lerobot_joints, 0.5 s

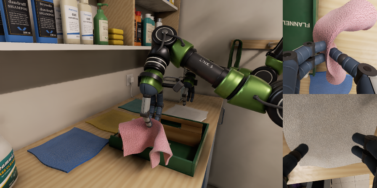R joints 15 14 89 42 -104 94, 549 -269 82, 0 1 -100, -14 -99 -1, 71, tips 0 -45 145, 12 44 147, -12 43 146. L joints -2 17 101 -44 -112 -108, 547 276 174, 0 0 -100, 2 100 0, 3, tips 0 7 146, 12 -13 146, -12 -13 146. Torso joints 757. Base. Camera 371 696 386, 43 -86 -27, -89 -45 2
{"right_j1.pos": 14.7, "right_j2.pos": 14.3, "right_j3.pos": 89.0, "right_j4.pos": 41.7, "right_j5.pos": -104.2, "right_j6.pos": 93.6, "right_grip.pos": 56, "right_thumb_x.pos": 0.0, "right_thumb_y.pos": -44.6, "right_thumb_z.pos": 145.1, "right_index_x.pos": 11.5, "right_index_y.pos": 43.9, "right_index_z.pos": 146.7, "right_middle_x.pos": -11.5, "right_middle_y.pos": 43.4, "right_middle_z.pos": 146.5, "left_j1.pos": -1.9, "left_j2.pos": 16.7, "left_j3.pos": 101.5, "left_j4.pos": -44.0, "left_j5.pos": -111.6, "left_j6.pos": -108.4, "left_grip.pos": 2, "left_thumb_x.pos": 0.0, "left_thumb_y.pos": 7.1, "left_thumb_z.pos": 145.5, "left_index_x.pos": 11.5, "left_index_y.pos": -12.7, "left_index_z.pos": 145.6, "left_middle_x.pos": -11.5, "left_middle_y.pos": -13.0, "left_middle_z.pos": 146.0, "t1.pos": 756.6, "forward.pos": 0.0, "left.pos": 0.0, "turn_left.pos": 0.0}

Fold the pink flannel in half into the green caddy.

{"right_j1.pos": 14.7, "right_j2.pos": 14.3, "right_j3.pos": 89.0, "right_j4.pos": 41.7, "right_j5.pos": -104.2, "right_j6.pos": 93.6, "right_grip.pos": 57, "right_thumb_x.pos": 0.0, "right_thumb_y.pos": -44.9, "right_thumb_z.pos": 145.1, "right_index_x.pos": 11.5, "right_index_y.pos": 43.5, "right_index_z.pos": 146.5, "right_middle_x.pos": -11.5, "right_middle_y.pos": 43.7, "right_middle_z.pos": 146.5, "left_j1.pos": -2.7, "left_j2.pos": 16.7, "left_j3.pos": 101.4, "left_j4.pos": -44.1, "left_j5.pos": -112.1, "left_j6.pos": -107.9, "left_grip.pos": 0, "left_thumb_x.pos": 0.0, "left_thumb_y.pos": -6.9, "left_thumb_z.pos": 138.4, "left_index_x.pos": 11.5, "left_index_y.pos": -4.1, "left_index_z.pos": 142.5, "left_middle_x.pos": -11.5, "left_middle_y.pos": -2.7, "left_middle_z.pos": 142.3, "t1.pos": 756.6, "forward.pos": 0.0, "left.pos": 0.0, "turn_left.pos": 0.0}
